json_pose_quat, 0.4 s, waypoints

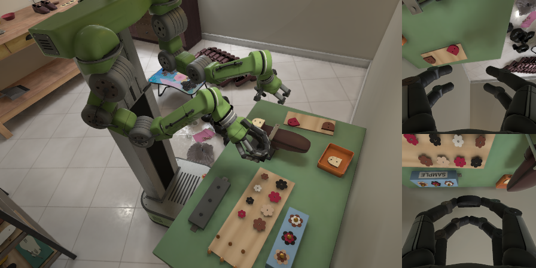R 554 -153 1016, 76 -13 -64, 18 98 0, 37, tips 19 -26 147, 18 27 146, -18 5 140, -18 -5 140. L 533 177 997, 20 45 -87, -92 40 0, 58, tips 18 37 137, 18 -37 137, -18 -37 137, -18 37 137. Base. Camera 621 -666 1669, -34 60 -73, 92 37 -12
{"right": {"position": [0.554, -0.153, 1.016], "rotation": [0.424, 0.080, 0.901, -0.037], "gripper": 0.037, "thumb": [0.019, -0.026, 0.147], "index": [0.018, 0.027, 0.146], "middle": [-0.018, 0.005, 0.140], "ring": [-0.018, -0.005, 0.140]}, "left": {"position": [0.533, 0.177, 0.997], "rotation": [0.215, -0.529, 0.809, 0.139], "gripper": 0.058, "thumb": [0.018, 0.037, 0.137], "index": [0.018, -0.037, 0.137], "middle": [-0.018, -0.037, 0.137], "ring": [-0.018, 0.037, 0.137]}, "base": [0.000, 0.000, 0.000]}

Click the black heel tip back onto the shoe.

{"right": {"position": [0.522, -0.063, 1.011], "rotation": [0.421, 0.081, 0.902, -0.039], "gripper": 0.023, "thumb": [0.018, 0.003, 0.135], "index": [0.019, -0.013, 0.127], "middle": [-0.018, -0.009, 0.132], "ring": [-0.018, 0.009, 0.132]}, "left": {"position": [0.562, 0.274, 1.002], "rotation": [0.230, -0.445, 0.857, 0.120], "gripper": 0.059, "index": [0.018, -0.036, 0.137]}}
